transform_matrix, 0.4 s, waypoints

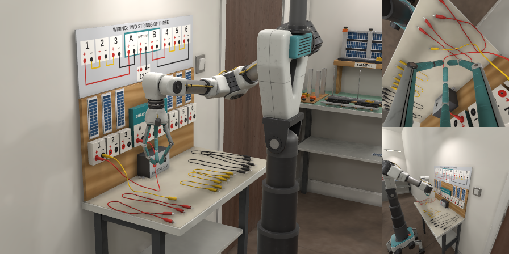R 470 38 953, -1 0 -100, 99 14 -1, 12, tips 0 -12 199, 10 6 199, -11 6 199. Base. Camera -625 1631 1631, 49 -83 -27, -86 -51 0
matrix: -0.141 0.990 -0.006 0.470 0.990 0.141 -0.004 0.038 -0.004 -0.007 -1.000 0.953; gripper: 0.012; thumb: 0.000 -0.012 0.199; index: 0.010 0.006 0.199; middle: -0.011 0.006 0.199
base: 0.000 0.000 0.000

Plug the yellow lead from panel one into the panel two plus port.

matrix: 0.490 0.872 -0.005 0.442 0.872 -0.490 -0.002 0.014 -0.004 -0.003 -1.000 0.923; thumb: 0.000 -0.013 0.200; index: 0.011 0.007 0.199; middle: -0.011 0.007 0.199
